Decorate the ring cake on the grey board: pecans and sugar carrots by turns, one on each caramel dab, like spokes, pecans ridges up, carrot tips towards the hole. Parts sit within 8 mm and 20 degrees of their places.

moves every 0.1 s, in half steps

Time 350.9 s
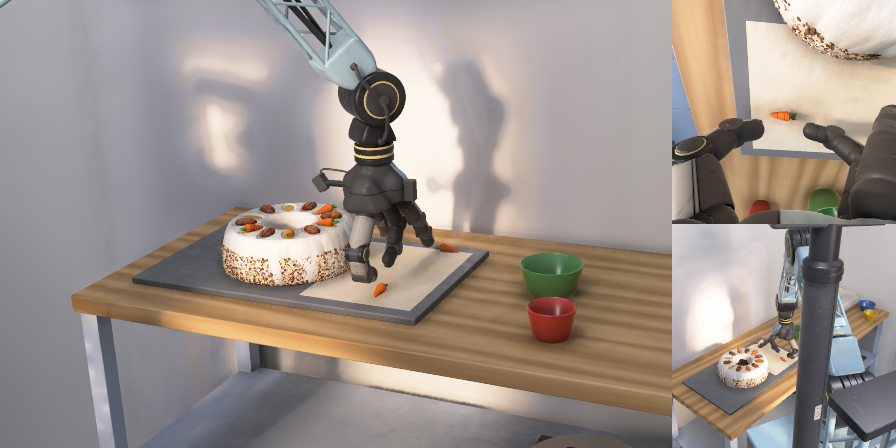C519 R515654651500600500546500589048t500463658i530623659m500534660r470624657e442500626

hold
hold
hold
R500514500
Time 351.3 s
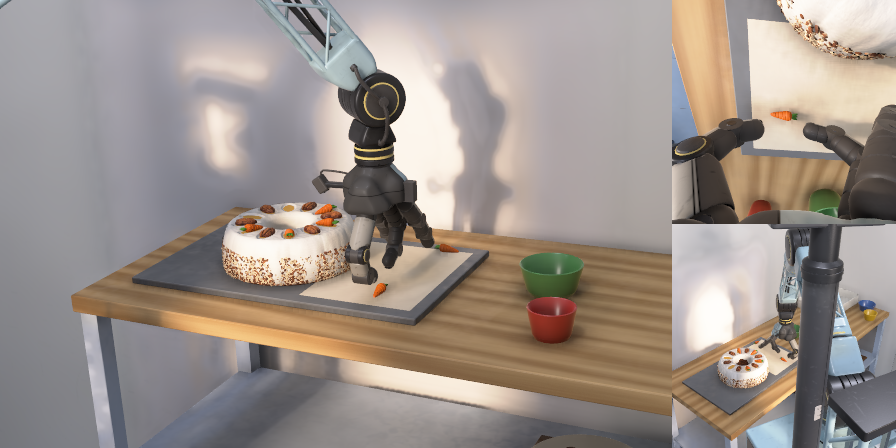C519 R515655651500600500546500589048t500463658i530623659m500534660r470624657e442500626

R498530499
R498536499
R498530499t500501500i500502498m500499500
R498522499t500504500m500495500
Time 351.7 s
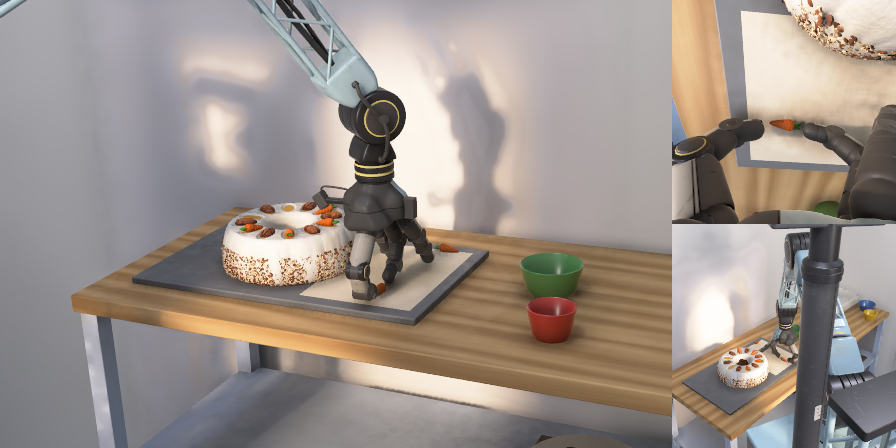C519 R515662650500600500546500589047t500464658i530622659m500534660r470624657e444504627

R500514500
R500506500m500495500
Rt500504500m500495500
Rt500506500m500495500
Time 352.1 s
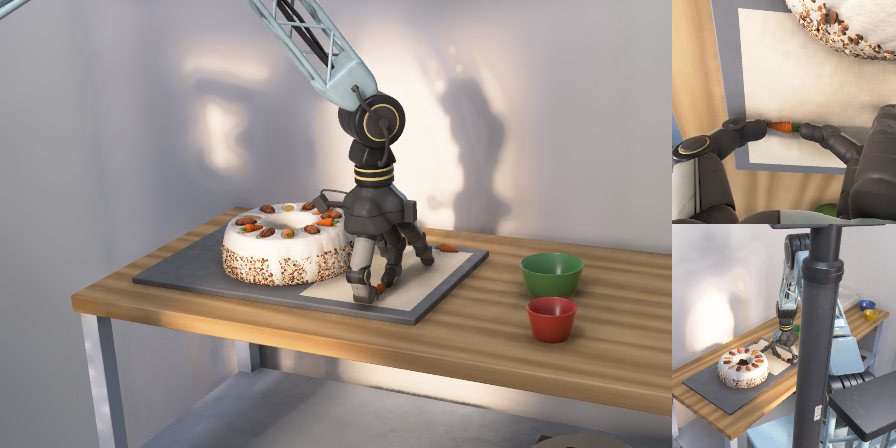C519 R515662650500600500546500589038t500467658i530622660m500528660r470624657e445505627

R500504500m500495500
Rt500501500m500499500
Ri500502498m500498499r500498502
Rt500501499i500499501m500497499r500495505
Ri500497502r500493506
